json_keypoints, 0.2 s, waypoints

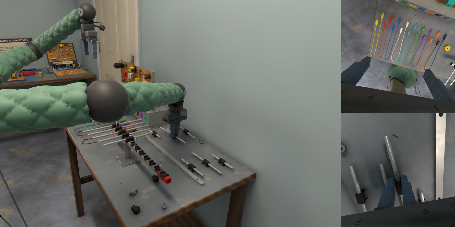R 890 199 44, 0 0 -100, -90 -45 0, 15. L 492 535 367, 0 0 -100, 47 -88 0, 110. Camera 674 -834 577, 17 91 -38, 98 -17 3
{"right": {"points": [890.4, 198.9, 163.9, 905.5, 206.6, 43.8, 874.4, 191.1, 44.0]}, "left": {"points": [492.3, 535.1, 487.3, 522.4, 478.0, 367.1, 461.8, 593.0, 367.6]}}

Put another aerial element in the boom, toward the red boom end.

{"right": {"points": [881.1, 189.9, 213.0, 888.6, 196.3, 93.0, 872.8, 183.9, 93.0]}, "left": {"points": [491.5, 535.2, 487.6, 521.6, 478.0, 367.4, 461.1, 593.0, 367.8]}}
